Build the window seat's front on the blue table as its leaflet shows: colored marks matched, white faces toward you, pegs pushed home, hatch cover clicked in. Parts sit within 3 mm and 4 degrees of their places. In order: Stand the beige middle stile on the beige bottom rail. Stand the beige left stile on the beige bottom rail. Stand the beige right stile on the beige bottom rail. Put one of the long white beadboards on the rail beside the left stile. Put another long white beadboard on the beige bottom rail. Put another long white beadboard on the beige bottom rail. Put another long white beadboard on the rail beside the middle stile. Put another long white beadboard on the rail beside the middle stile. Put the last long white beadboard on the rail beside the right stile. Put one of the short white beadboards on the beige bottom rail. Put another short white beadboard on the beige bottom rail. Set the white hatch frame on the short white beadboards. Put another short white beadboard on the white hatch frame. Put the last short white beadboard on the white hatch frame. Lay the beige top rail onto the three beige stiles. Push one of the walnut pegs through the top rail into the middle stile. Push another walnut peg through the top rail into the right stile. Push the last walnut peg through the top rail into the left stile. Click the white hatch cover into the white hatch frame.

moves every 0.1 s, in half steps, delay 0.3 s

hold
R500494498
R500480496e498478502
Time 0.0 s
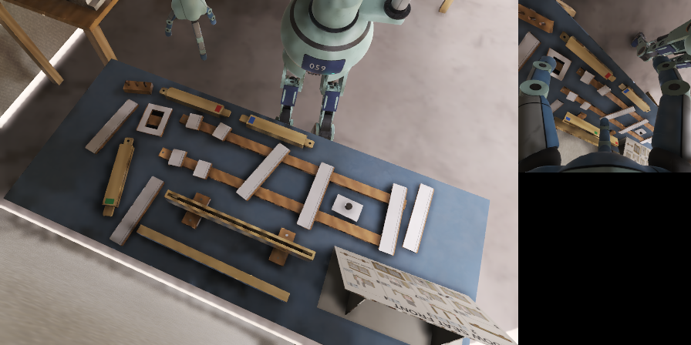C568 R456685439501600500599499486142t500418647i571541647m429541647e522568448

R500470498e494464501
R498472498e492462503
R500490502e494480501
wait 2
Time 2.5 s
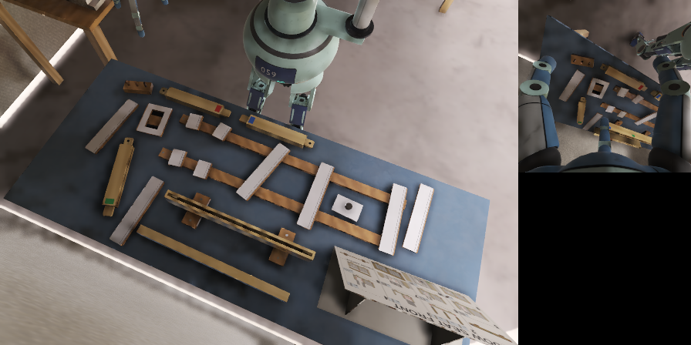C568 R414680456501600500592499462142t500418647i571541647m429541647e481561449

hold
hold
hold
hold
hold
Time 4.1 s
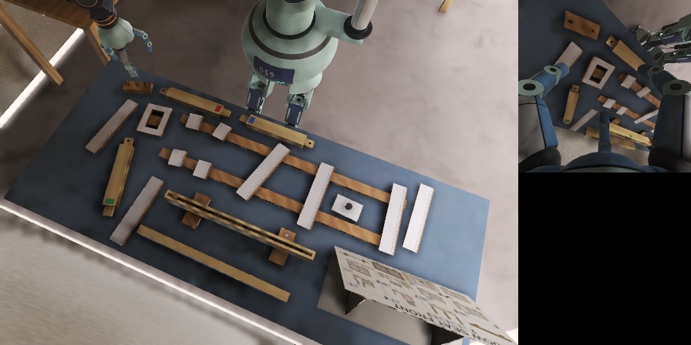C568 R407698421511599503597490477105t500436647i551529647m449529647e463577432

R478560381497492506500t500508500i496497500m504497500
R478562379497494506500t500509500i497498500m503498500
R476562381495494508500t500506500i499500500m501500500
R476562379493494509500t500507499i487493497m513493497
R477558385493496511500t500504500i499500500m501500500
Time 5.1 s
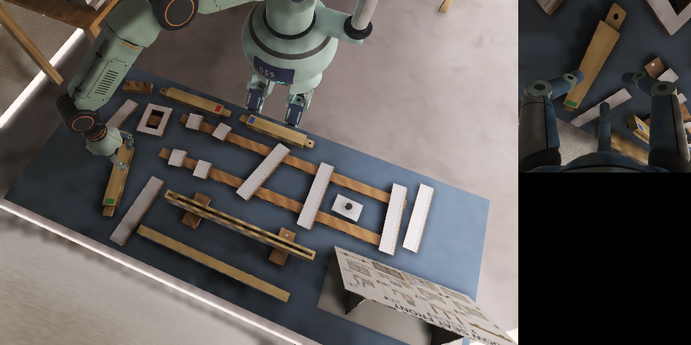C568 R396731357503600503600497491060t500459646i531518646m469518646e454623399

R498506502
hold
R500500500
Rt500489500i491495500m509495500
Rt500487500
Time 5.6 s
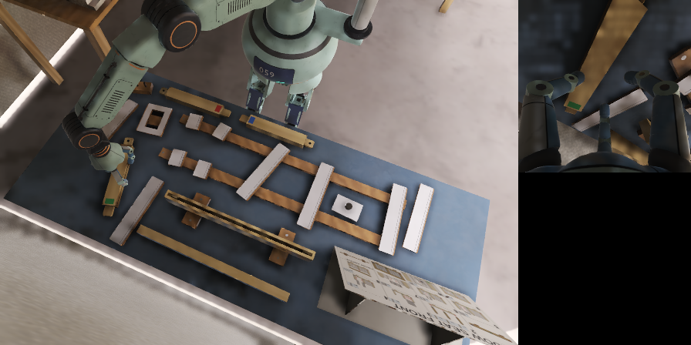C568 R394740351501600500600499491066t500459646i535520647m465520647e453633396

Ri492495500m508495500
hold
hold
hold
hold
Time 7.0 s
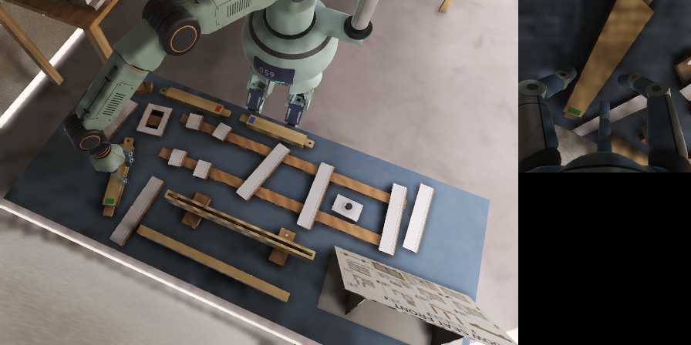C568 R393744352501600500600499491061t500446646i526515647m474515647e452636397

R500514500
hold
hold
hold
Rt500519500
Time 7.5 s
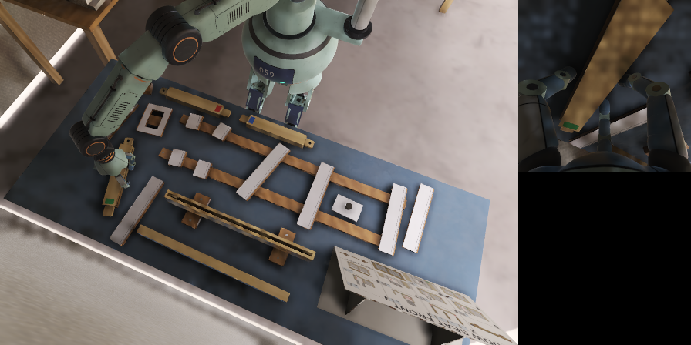C568 R392751352500600501600500491061t500446646i526515647m474515647e452644397

Rt500510504
Rt500508504
Rt500508504
Rt500509503
Rt500509503i500499500m500499500
Rt500514501i500497500m500498500
Ri499495500m500496500
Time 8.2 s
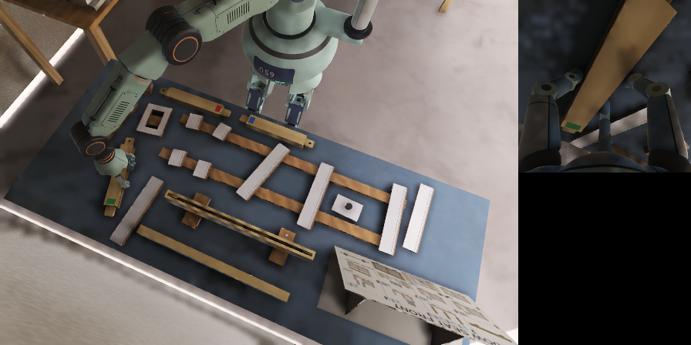C568 R392751352500600501600500491054t500456651i526516647m474515647e452644397

Ri499494499m501494499
hold
hold
R502480500
R502456500
R498434500
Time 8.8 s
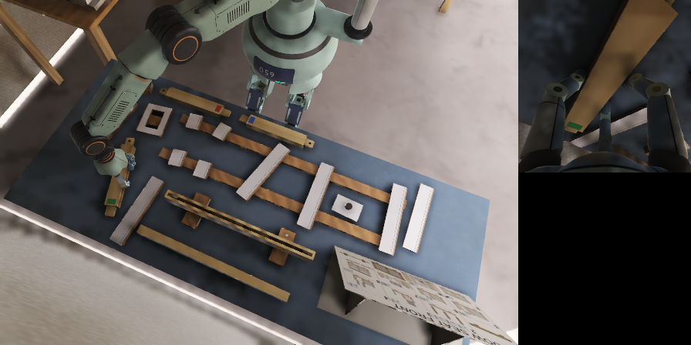C568 R392751352499600501600501491053t500460654i526517647m474517647e452644397

R500426502
R500434500
R502458500
R500480500
hold
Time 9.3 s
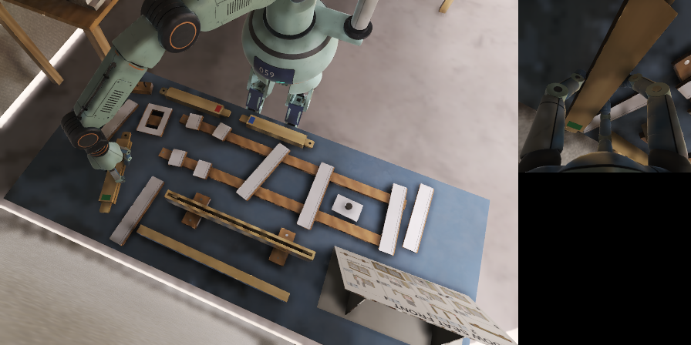C568 R392738352500600500600500491052t500460654i526517647m474517647e453632397

R500500500
hold
B499500500
B493500500
B480500500
B466500500
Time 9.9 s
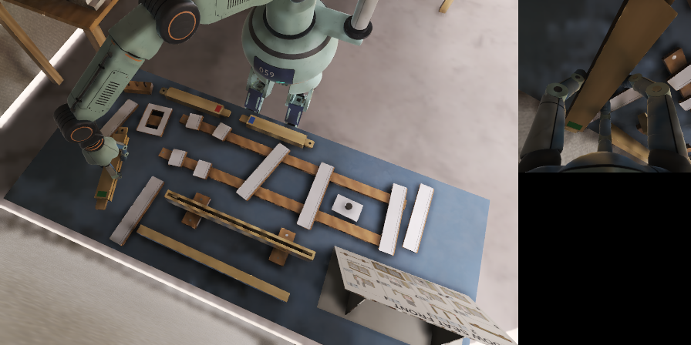C568 R392732352500600501600500491052t500460654i526517647m474517647e453628397

R503494506498502500500 B454499501
B446499501
B442499500
B441499500
R500498500 B442499501
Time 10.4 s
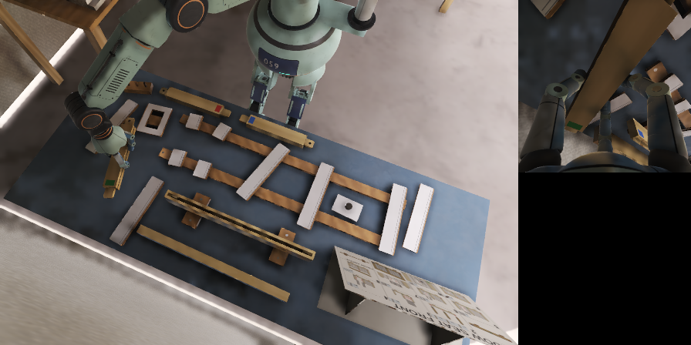C568 R398733364500600501600500491052t500460654i526517647m474517647e458628410

B446499501
B456499500
B468499500
B480500500
hold
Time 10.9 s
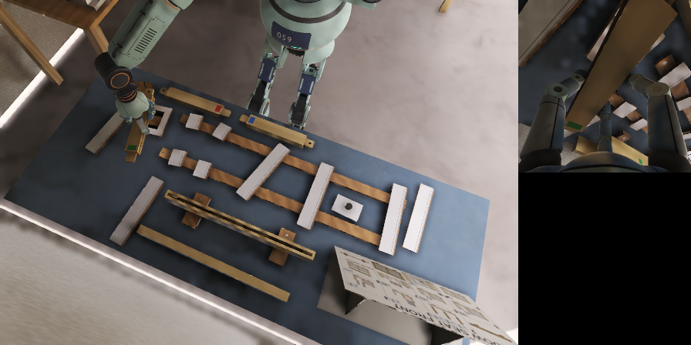C568 R410732394500600500600500491052t500460654i526517647m474517647e470628439

hold
hold
hold
hold
hold
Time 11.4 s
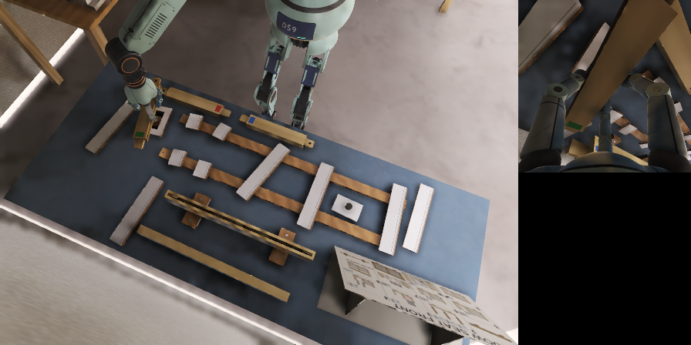C568 R413732403500600500600500491052t500460654i526517647m474517647e474627448

hold
R507496491498514502500
R516490482496528504500
R525486472493542505500
R531482467489554507500
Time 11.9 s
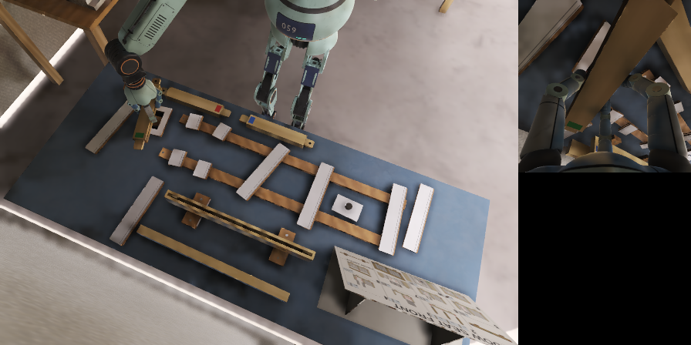C568 R413732403501600500600500491052t500460654i526517647m474517647e474627448

R536480461485560507500
R536480461483562506500
R536480459481564504500
R536480459480564502500
R536480459480562500500
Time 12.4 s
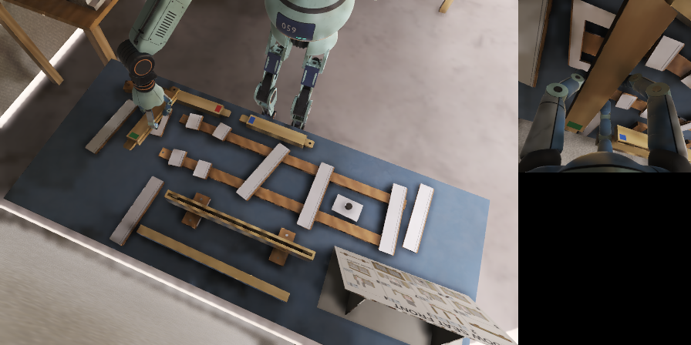C568 R420729395494600493587502450052t500460654i526517647m474517647e479617445

R536480461478560500500
R536480459474560497500
R538480460472558495500
R547476450466556497500
R554472439462548500500
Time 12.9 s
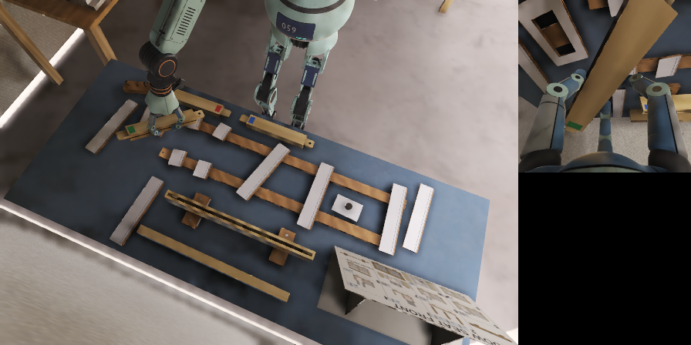C568 R430723383483597481544490411052t500460654i526517647m474517647e488607442

R568466424461526508500
R577462415462504518500
R579460411458498518500
R579460413454502514500
R570466425452514497500
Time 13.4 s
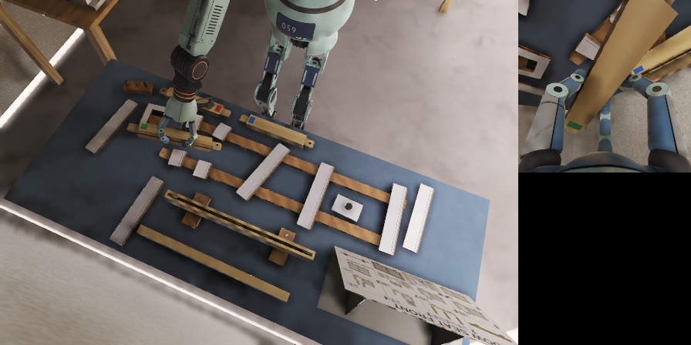C568 R444716367471587461502459409052t500460654i526517647m474517647e498598439

R550476445454526481500
R539482456455530471500
R536484461453530465500
R532484465455528463500
R532484465456526461500
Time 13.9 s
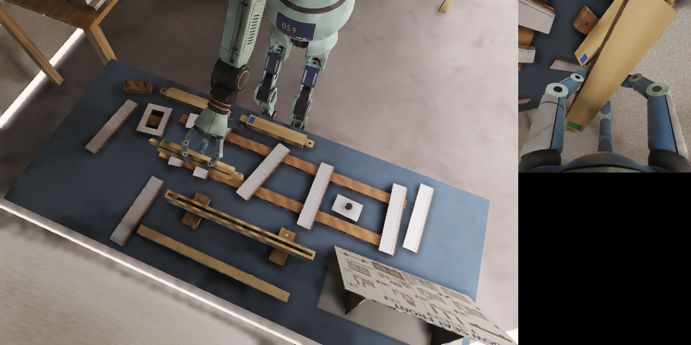C568 R462706346461564433495426433052t500460654i526517647m474517647e510596433

R530486465456526461500
R532486465456524459500
R532484465456520459500
R532486465454518457500
R527486467456516457500
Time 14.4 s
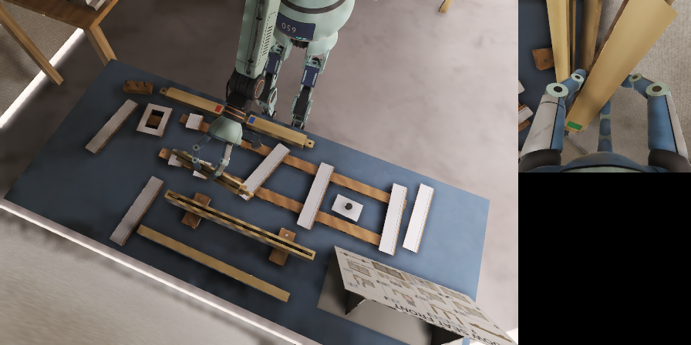C568 R471702335460546421452416475052t500460654i526517647m474517647e514600429

R529486467454514457500
R529486467454512455500
R530486465454508455500
R529486467454506457500
R529490467454504457500
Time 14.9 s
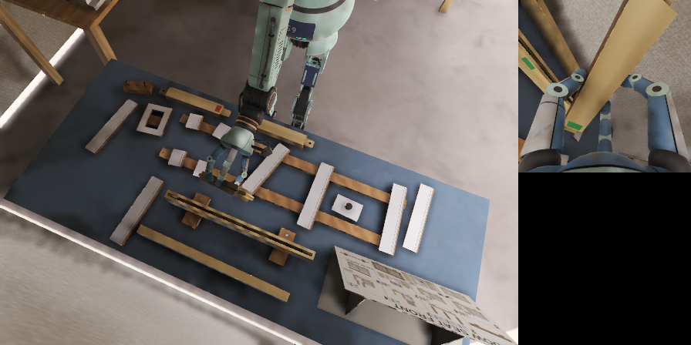C568 R480697325461527412421441517052t500460654i526517647m474517647e519606424

R522500462460502462500
R514514459467500469500
R501522468482498482500
R494526479
R495516489498500500500
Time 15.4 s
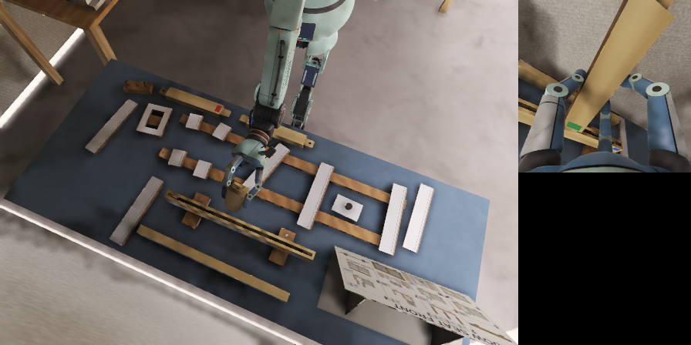C568 R488694315462506408408489537052t500460654i526517647m474517647e522617419

hold
hold
hold
R500508502502492502500
R500516504502486502500
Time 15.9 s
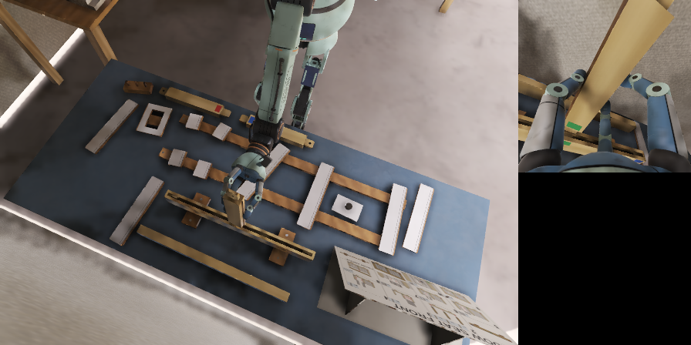C568 R487698310463501407407500537052t500460654i526517647m474517647e522627417

R497518506
R500518502500496500500
R502524500
R500530500
R498530500
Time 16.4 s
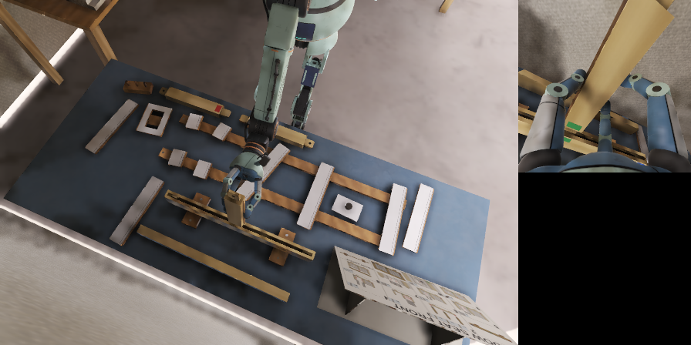C568 R487701310469501405405499531052t500460654i526517647m474517647e520628417

R500528502
R500514502
R500504500
hold
hold
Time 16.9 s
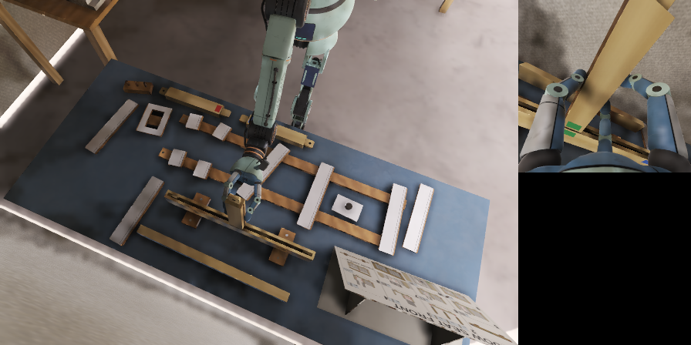C568 R487709310469501405405499531052t500460654i526517647m474517647e520635417

Rt500494499i503499500m498499500
Rt500488497i504498499m497498499
Rt500492497i506497500m496498499
Rt500492496
Rt500487496i500501500m499500500
Rt500484497i497502500m501501500
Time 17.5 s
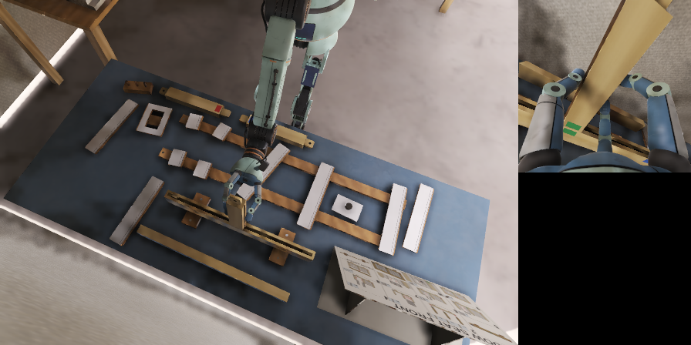C568 R487709310469501405405499531057t500455653i528516647m472516647e519636417

Rt500488499m502501501
Rt500495500
hold
hold
R502500516
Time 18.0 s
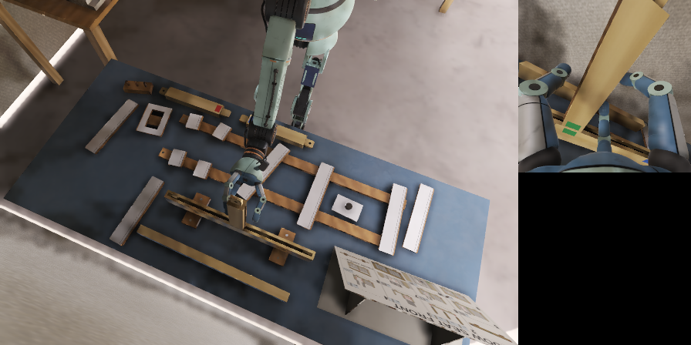C568 R487709310469501405405499531071t500436649i529516646m471516646e519636417

R505500535
R508500557502502496500
R511504575509502491500t500505499
R493508586521508474500t500509499
R473512592530514457500t500510498
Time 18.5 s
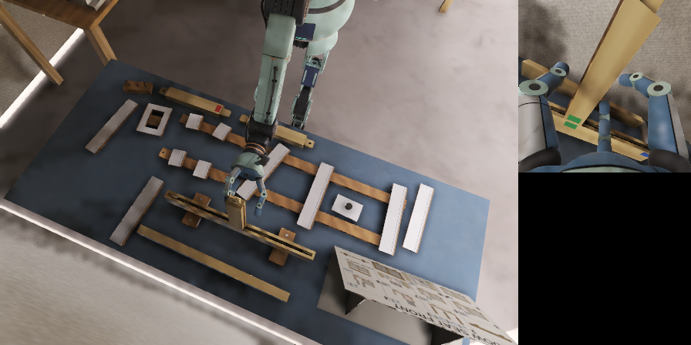C568 R488709316469502405405500531071t500435649i528516646m472516647e519633417

R462516597533520447500t500508499
R460518598534524445500t500505499
R460520600532530445500
R458520602529534447500t500502499
R458520602527538448500t500501500
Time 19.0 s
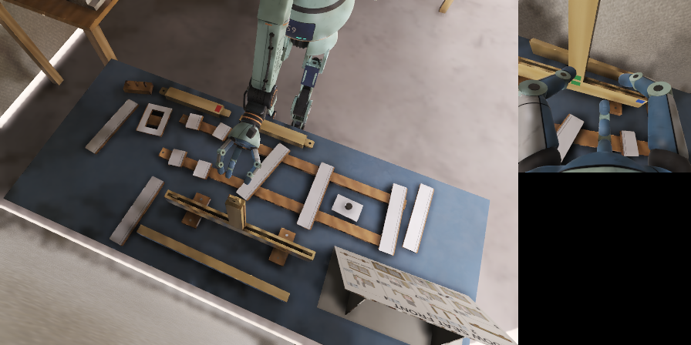C568 R483713341464534413413522544063t500447647i528516646m472516647e516612423

R458520602525542450500t500501500
R458522602525546452500
R456522600524546456500
R453522608526544460500
R450524616530540463500
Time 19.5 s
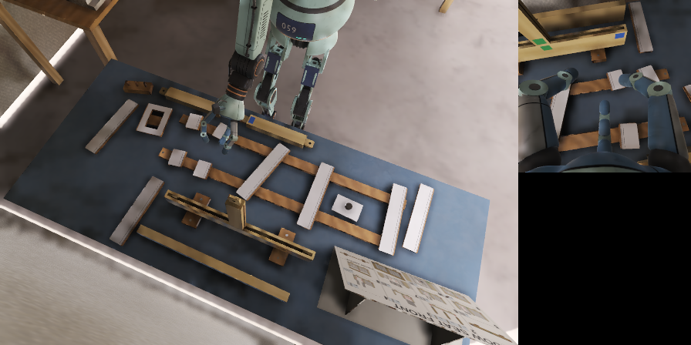C568 R471719370464571439450541577061t500449647i528516646m472516647e510595434

R448526619536536465500
R446526619537530468500
R445526623534532465500
R443528625530538465500
R451532610525544468500
